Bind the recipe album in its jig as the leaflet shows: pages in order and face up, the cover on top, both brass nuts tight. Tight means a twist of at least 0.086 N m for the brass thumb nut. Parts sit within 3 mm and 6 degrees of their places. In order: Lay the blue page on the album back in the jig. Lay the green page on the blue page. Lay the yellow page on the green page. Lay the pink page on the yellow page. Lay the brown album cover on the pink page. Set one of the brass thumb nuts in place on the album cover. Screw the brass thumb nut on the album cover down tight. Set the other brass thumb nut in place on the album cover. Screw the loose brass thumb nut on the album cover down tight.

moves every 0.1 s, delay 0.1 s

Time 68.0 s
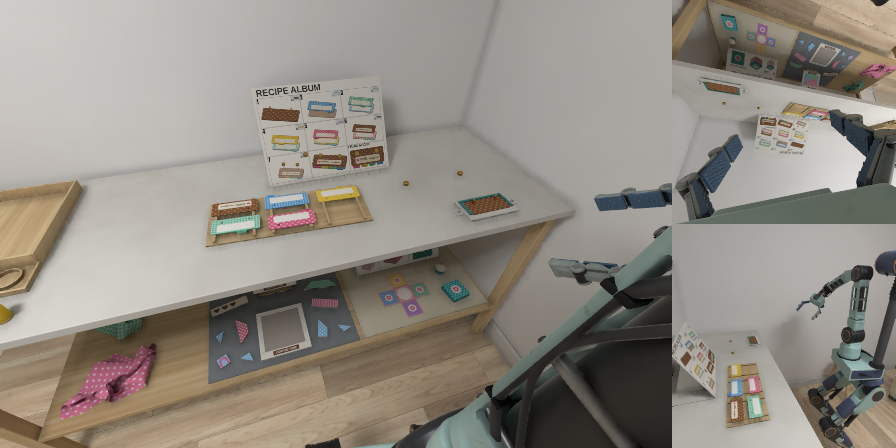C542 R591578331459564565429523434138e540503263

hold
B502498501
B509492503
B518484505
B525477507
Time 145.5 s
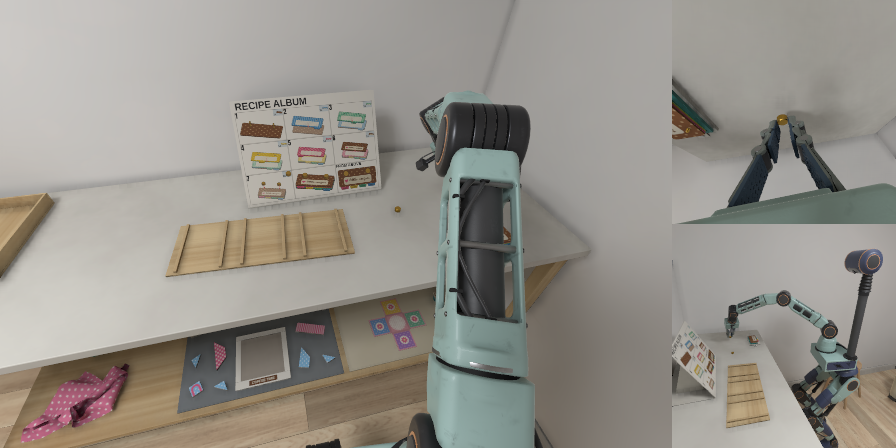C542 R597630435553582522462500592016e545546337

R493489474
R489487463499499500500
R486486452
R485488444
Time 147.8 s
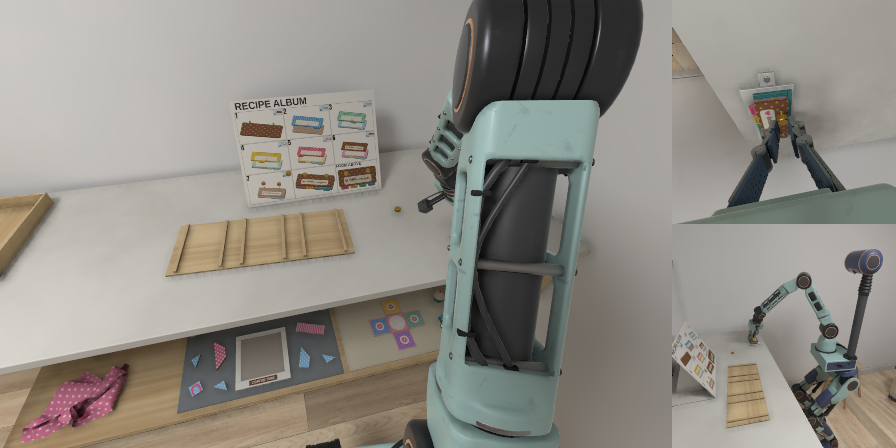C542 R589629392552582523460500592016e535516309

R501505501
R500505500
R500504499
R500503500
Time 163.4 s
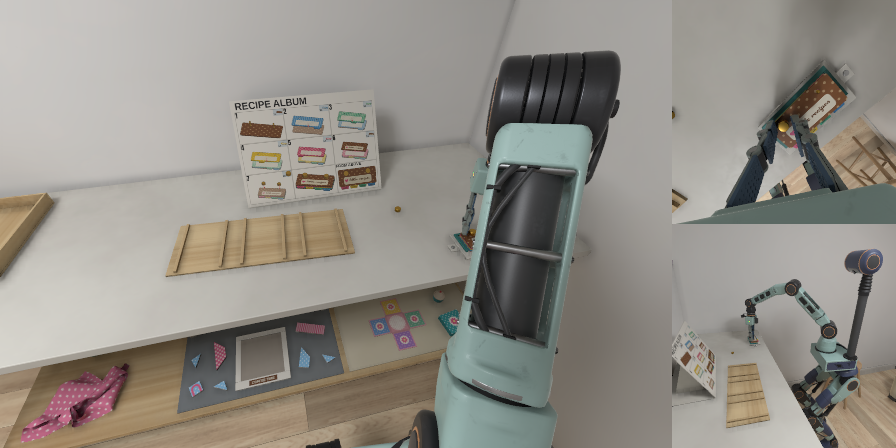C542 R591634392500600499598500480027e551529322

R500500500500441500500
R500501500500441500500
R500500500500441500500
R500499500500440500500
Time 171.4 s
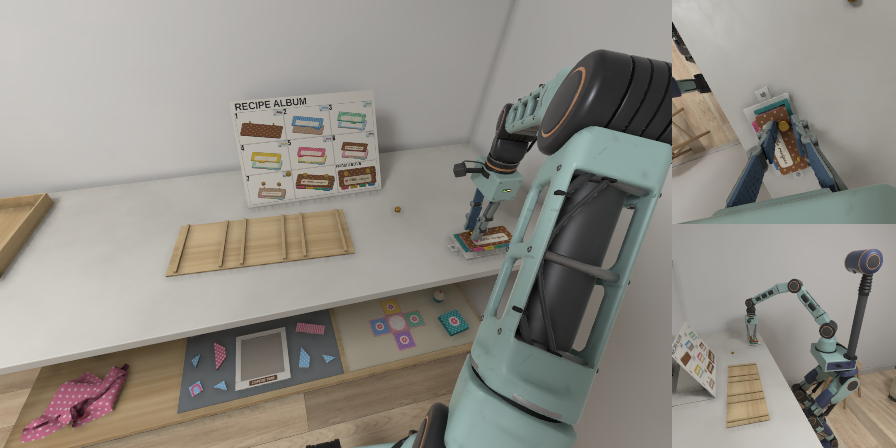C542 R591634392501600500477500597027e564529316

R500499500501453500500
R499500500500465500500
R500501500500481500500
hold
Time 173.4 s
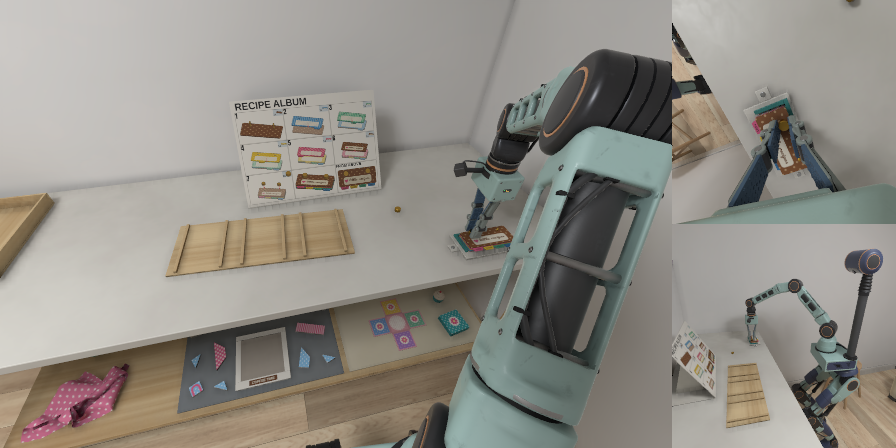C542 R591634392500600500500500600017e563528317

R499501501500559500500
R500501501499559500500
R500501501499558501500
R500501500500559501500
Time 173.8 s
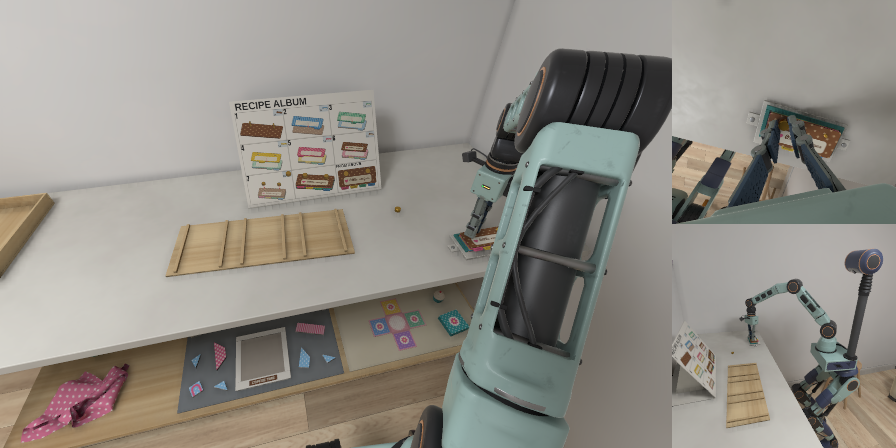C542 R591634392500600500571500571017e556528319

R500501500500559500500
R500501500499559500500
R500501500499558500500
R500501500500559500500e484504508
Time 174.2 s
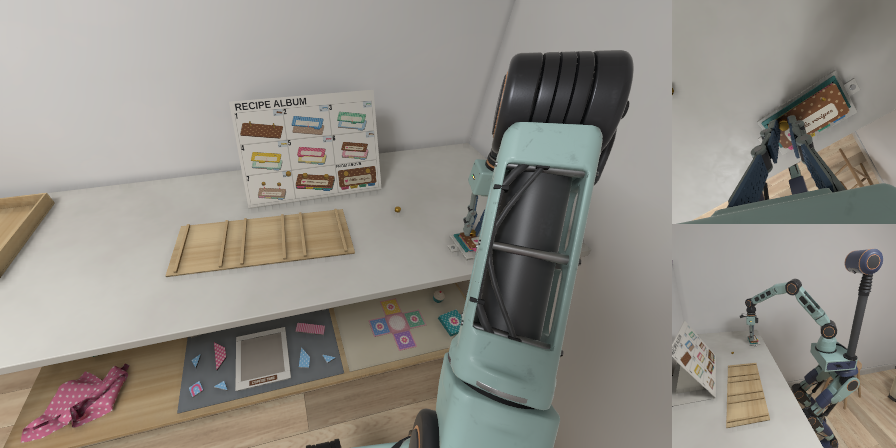C542 R591634392500600500598500478017e551529322

R500502500500559500500
R500502500499559500500
R500502500499559500500
R501502500500559500500
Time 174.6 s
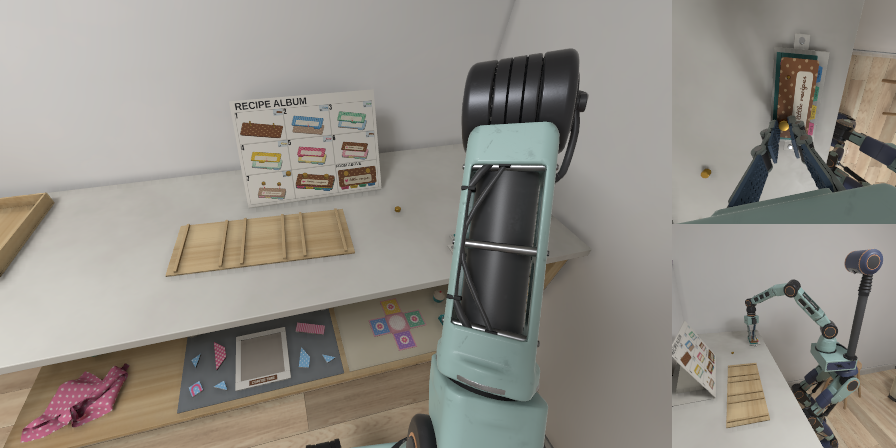C542 R591633393500600500545500411017e544530325

R501502500500559500500
R501502500499558500500
R501502500499558500500
R501502500499559500500
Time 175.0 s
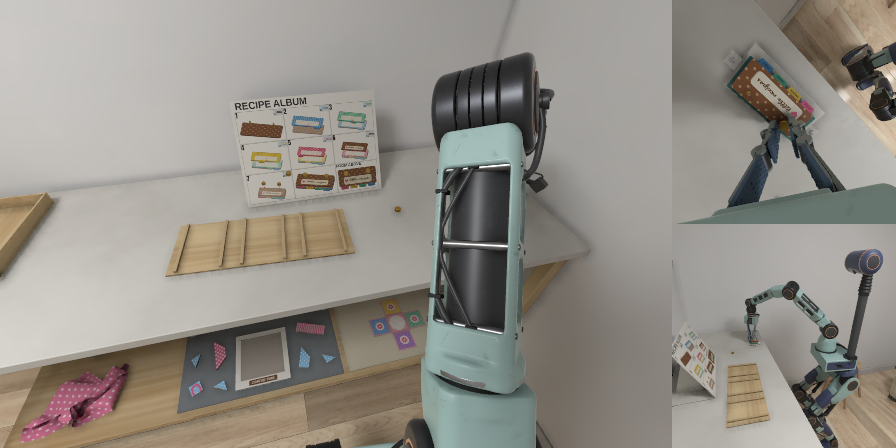C542 R591633393500600500459500409017e539533328

R501502500499560500500
R501502500499559500500
R501503499499557500500
R501502499500547500500e488510508
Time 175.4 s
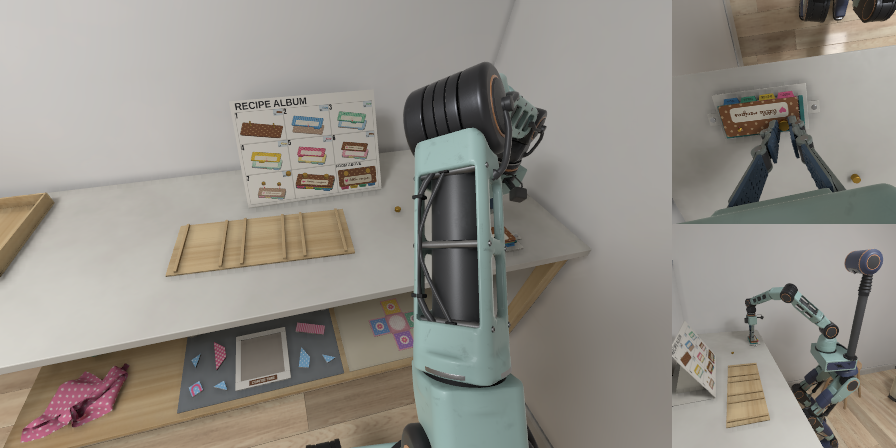C542 R591633393500600500403500475017e534536331

R500502499500536500510
R500502500499520500500
hold
hold
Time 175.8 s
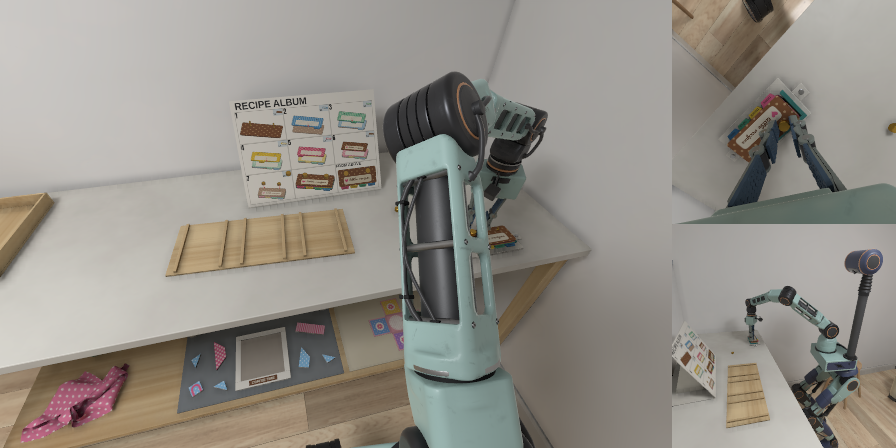C542 R591634393500600500404500529026e529539334

R500500499500497500500
R500500500500480500500
R500500500500460500500
R501499500501449500500
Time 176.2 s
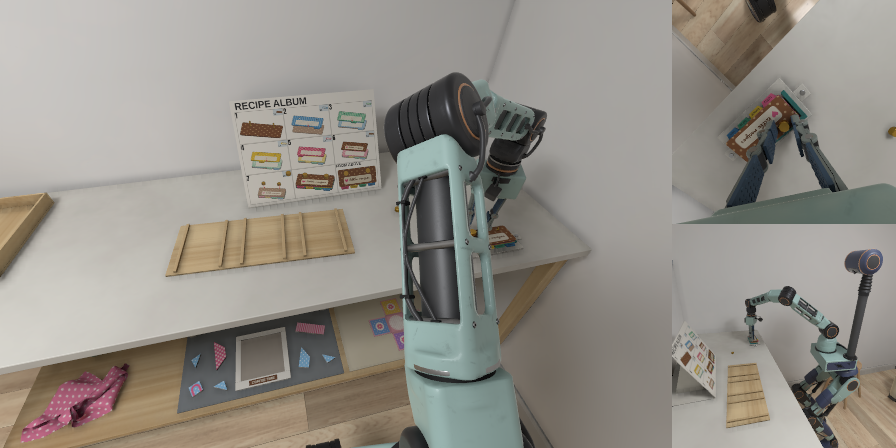C542 R591634393500600500402500518027e530539333

R500499499501447500500
R500499500500447500500
R500500500500447500500
R500500500500447500500
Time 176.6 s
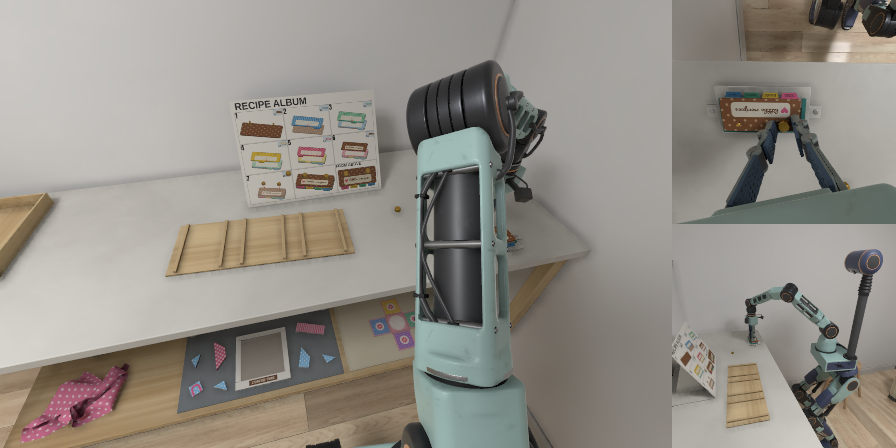C542 R591634393500600500418500443027e535535330

R500500500501447500500
R500499501501447500500
R500500500500447500500
R500499500500448500500
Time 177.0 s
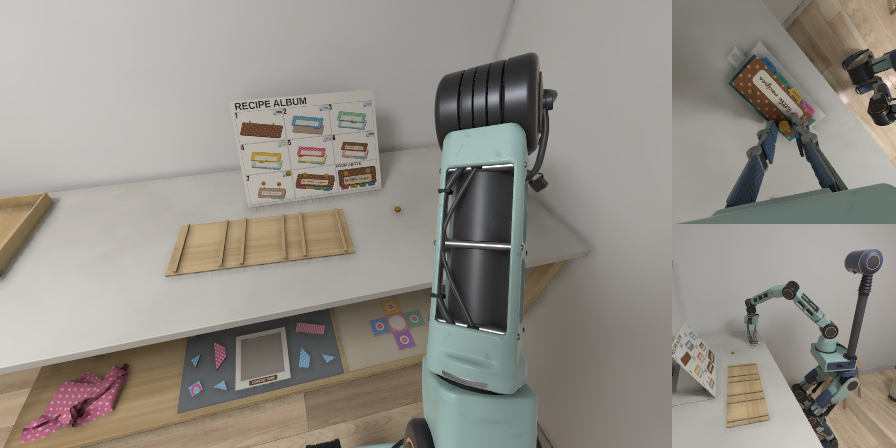C542 R591634392500600500484500401027e541532327

R500500500500447500500
R500500500501447500500
R500500500501449500500
R500499500500457500500
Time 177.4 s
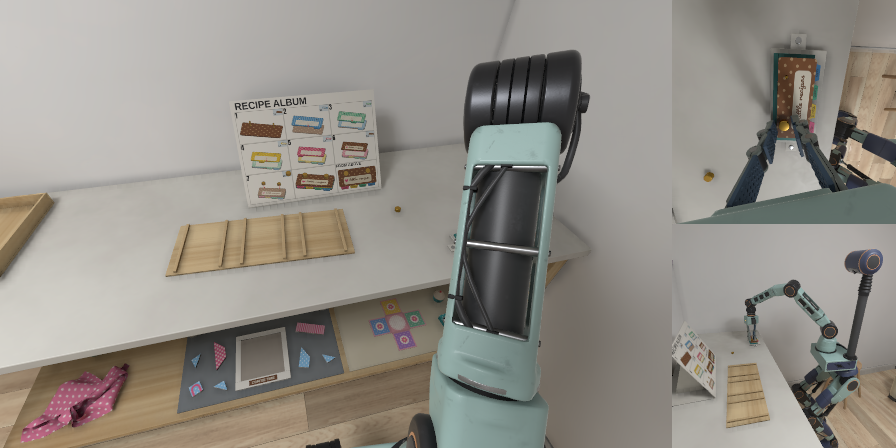C542 R591634392500600500559500419027e546530324

R500500500500469500500
R500500500500483500500
R500500499500494500500
R500500500
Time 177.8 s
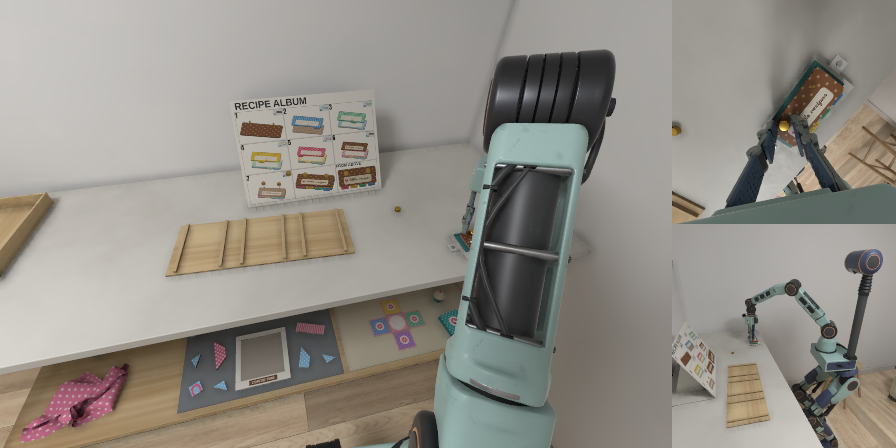C542 R591633392500600500590500456027e550529323

hold
R500500500500501500481
hold
R500500500500500500500
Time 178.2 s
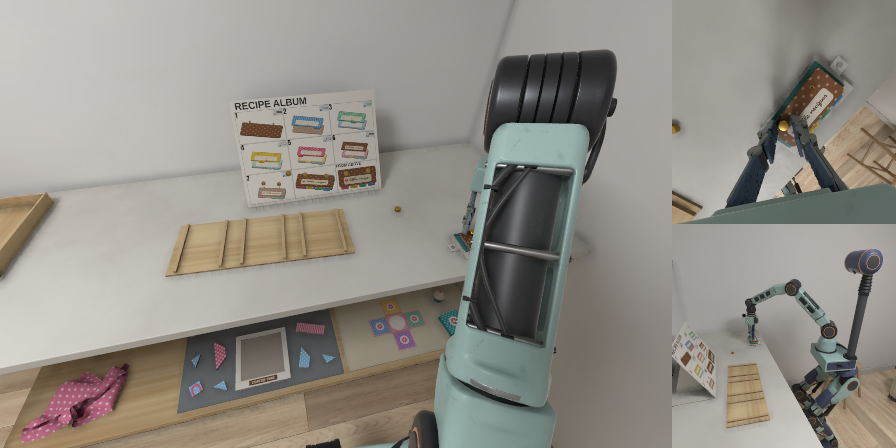C542 R591634392500600500590500457021e550529322

hold
hold
hold
R500500500500502500500
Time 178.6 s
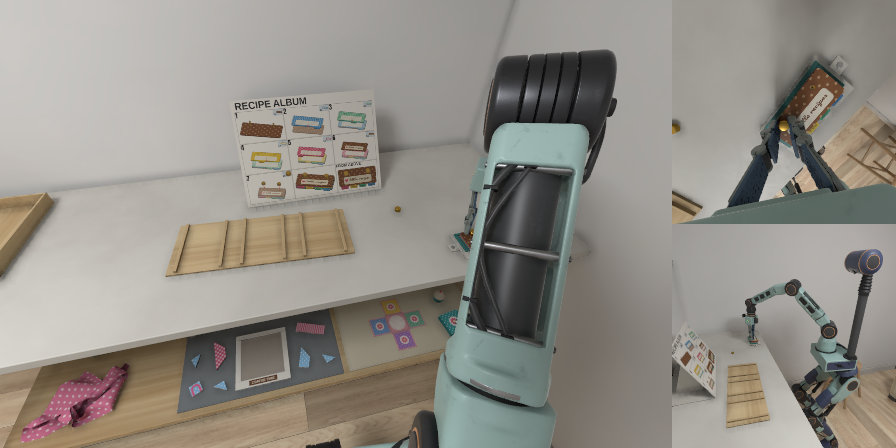C542 R591634392500600500590500457016e550529322

R500500500500519500500e492502504
R500500500500540500500
R499501500499550500500
R499501500499551500500
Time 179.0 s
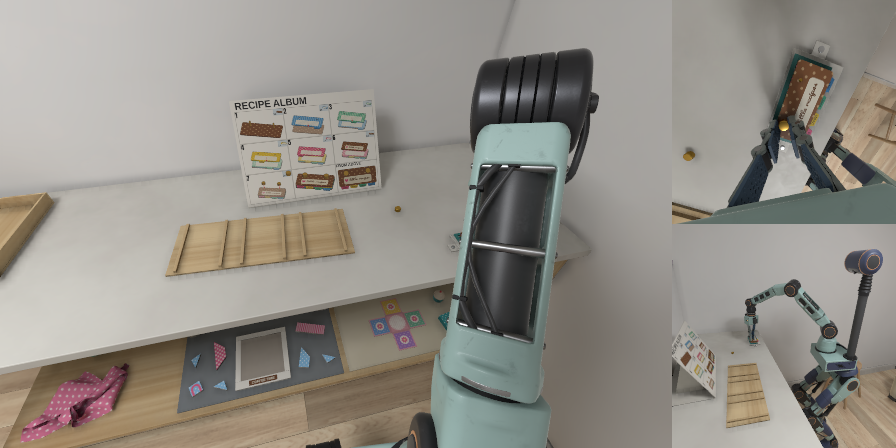C542 R591633392500600500567500426016e547529324

R500501500500551500500
R500501500500551500500
R500501500499551500500
R500501500499551500500
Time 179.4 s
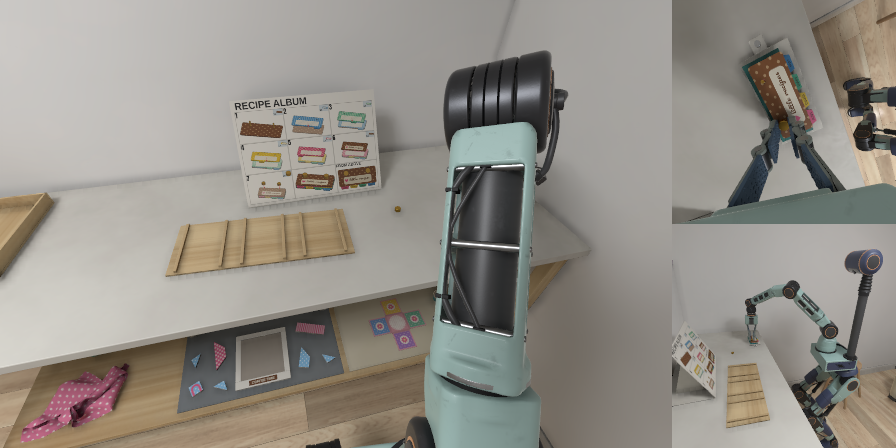C542 R591633392500600500495500400016e542531326

R500501500500551500500
R500501500500552500500
R500501501499552500500
R500502501499550500500
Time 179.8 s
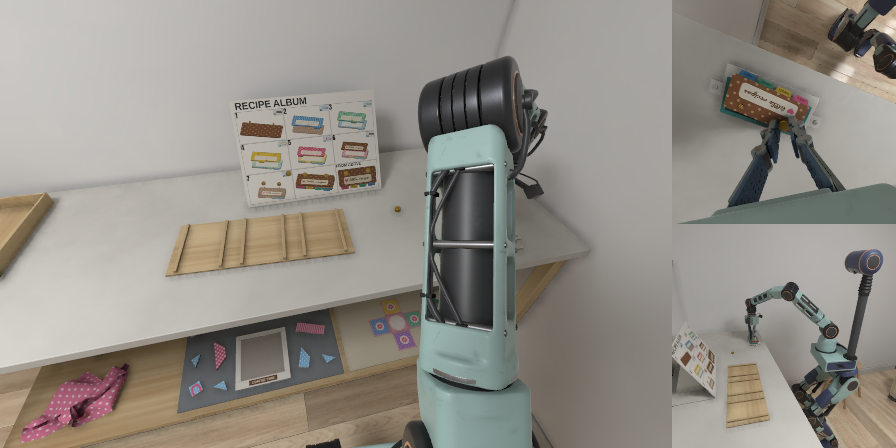C542 R591633392500600500434500425016e537534329

R500502501500542500500
R501502501500531500500
R501502500500518500500
hold
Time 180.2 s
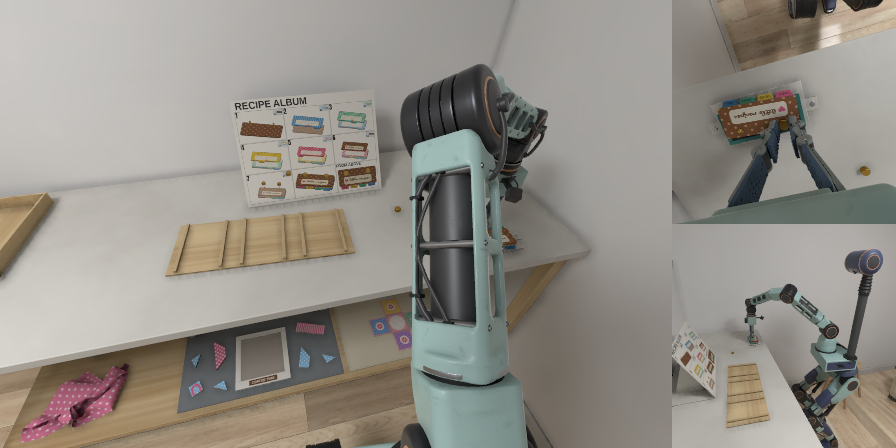C542 R591633393500600500403500477017e534536332

hold
hold
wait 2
R500501500499523500500
R501502500499543500500
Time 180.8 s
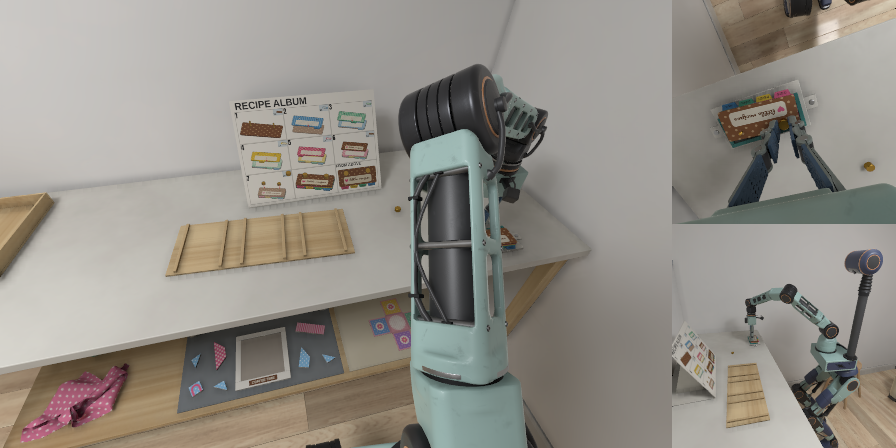C542 R591633393500600500402500483017e533536332

R500501500500531500500
R500501500500512500500
hold
hold
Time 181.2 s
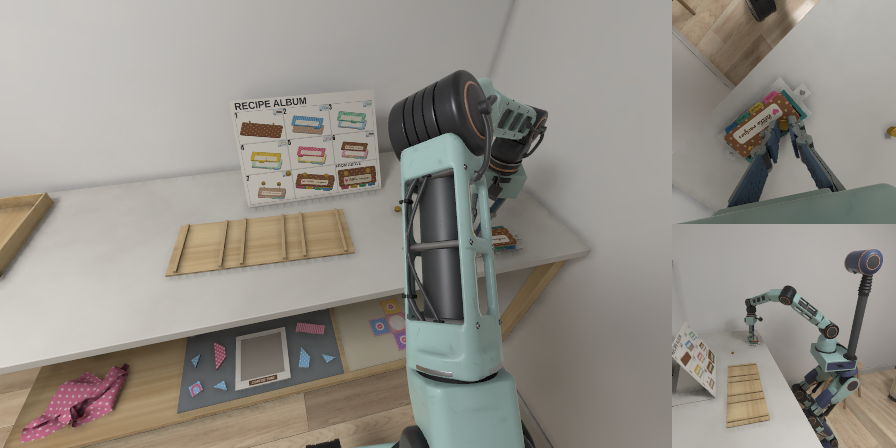C542 R591633393500600500403500524017e531538333

R500501500500500500500
hold
hold
R500501500500500500517
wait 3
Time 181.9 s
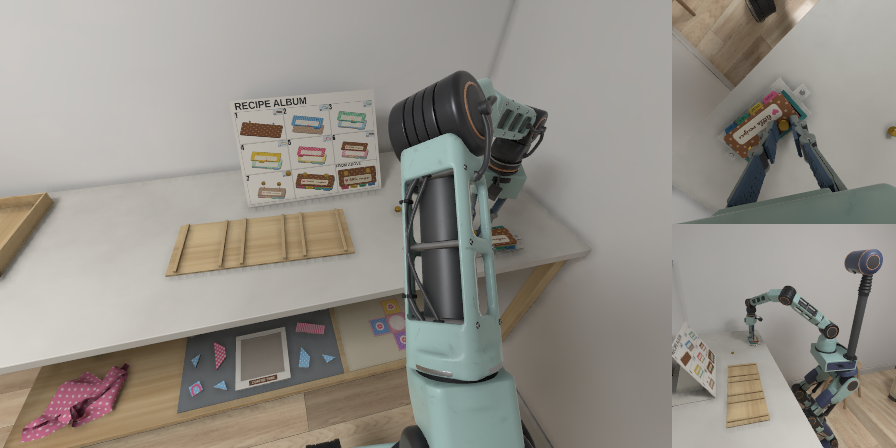C542 R591634393500600500403500524029e531539333

hold
hold
R500497500
R500491500e496498499
R496483502500494499500
